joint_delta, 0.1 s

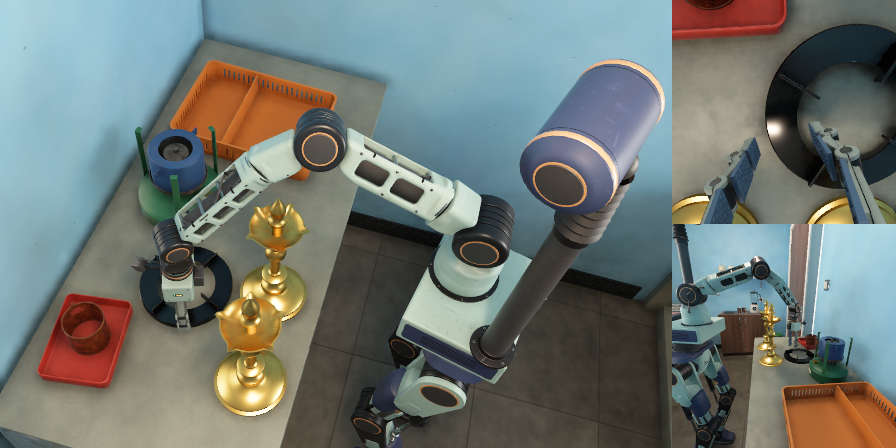R joints -11 62 28 79 -35 47 17, 551 276 54, 1 0 -100, 55 -84 1, 64. Torso joints 436. Base. Camera 50 813 1417, 19 -55 -81, -89 -45 10

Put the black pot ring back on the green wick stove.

R490521486495491479508500
